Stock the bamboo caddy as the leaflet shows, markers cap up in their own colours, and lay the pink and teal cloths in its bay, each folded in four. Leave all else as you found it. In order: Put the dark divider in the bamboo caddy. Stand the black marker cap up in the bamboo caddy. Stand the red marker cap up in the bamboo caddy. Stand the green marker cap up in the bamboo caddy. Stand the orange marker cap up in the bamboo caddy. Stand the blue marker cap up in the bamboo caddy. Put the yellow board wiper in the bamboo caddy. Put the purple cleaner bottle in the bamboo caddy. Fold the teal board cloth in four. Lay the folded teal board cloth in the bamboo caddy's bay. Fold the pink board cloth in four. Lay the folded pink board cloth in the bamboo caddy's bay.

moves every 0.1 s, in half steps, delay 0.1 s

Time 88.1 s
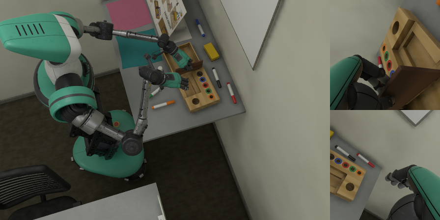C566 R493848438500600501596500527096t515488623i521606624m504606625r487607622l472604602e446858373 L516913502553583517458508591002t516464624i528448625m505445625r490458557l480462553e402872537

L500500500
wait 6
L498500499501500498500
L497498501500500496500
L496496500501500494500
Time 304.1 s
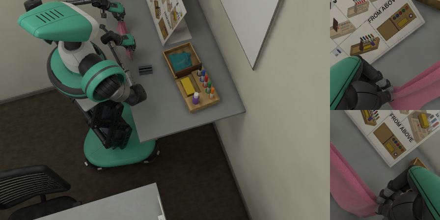C566 R430908534500600499582500558000t515539625i521553626m505552626r487547622l472549609e444889447 L416907584499600501404500474000t516457625i522445627m502453624r487453621l472451609e310855563

R512522503 L512522503
R517530505 L517530505
R521534507 L521536507
R525538506 L523538507
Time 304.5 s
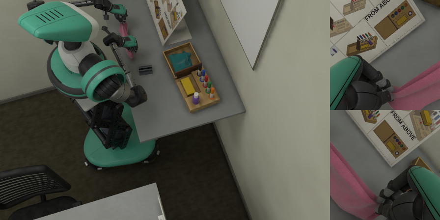C566 R433912535500600500582500558000t515539625i521553626m505552626r487547622l472549609e445889445 L419912585499600500404499473000t516457625i522445627m502453624r487453621l472451609e312858564

R528538506e516498488 L529538508
R531536506 L532534508
R533532509 L533534509
R536532510 L535530508
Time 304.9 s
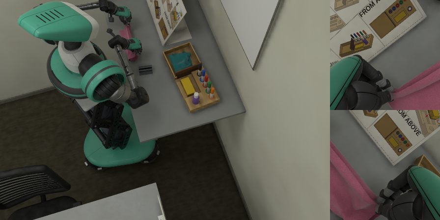C566 R438920537500600500582500558000t515539625i521553626m505552626r487547622l472549609e447889443 L425920586499600500404499473000t516457625i522445627m502453624r487453621l472451609e318865563

R536532510 L536530510
R536530510 L539528510
R539528510 L539530510
R540528509 L539528510
